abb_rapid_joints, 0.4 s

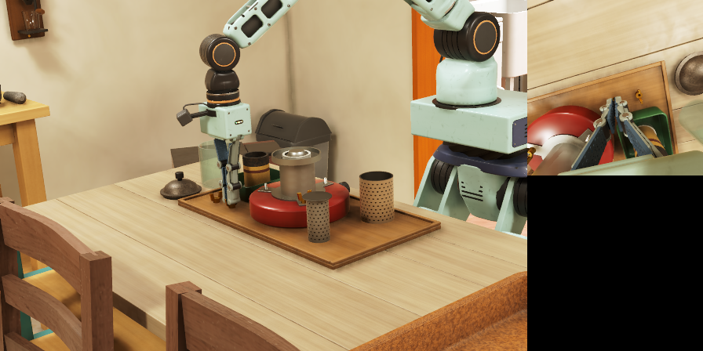R joints 4 47 -13 82 12 52 -19, 599 -122 38, 0 0 -100, -3 -100 0, 3. Torso joints 348. Base. Camera 1494 1187 547, -57 -77 -29, -79 61 -7
MoveAbsJ [3.8,47.0,-13.0,81.8,12.4,52.5,-18.9], vmax, fine, tool0;
g_MoveTo 3.0;
Set_torso [347.9];
Set_base [0.0,0.0,0.0];

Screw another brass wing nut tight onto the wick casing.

MoveAbsJ [8.3,44.2,-6.5,80.6,6.7,55.9,-41.7], vmax, fine, tool0;
g_MoveTo 0.0;
Set_base [-0.2,0.1,0.0];
